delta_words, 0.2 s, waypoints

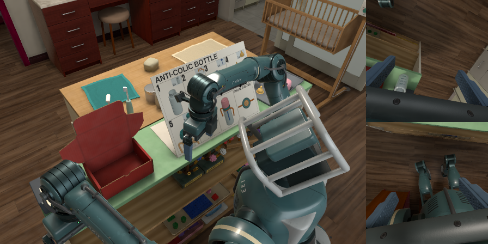R 49 641 577, 0 100 0, 55 0 83, 110. L -226 637 288, -6 100 -5, -67 -7 -74, 110. Base. Camera 928, 0 69 72, 100 0 0

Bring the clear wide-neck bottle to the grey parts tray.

L left 21 down 32 near 20 tipnear 4 cw 11 tipleft 3 B500500500
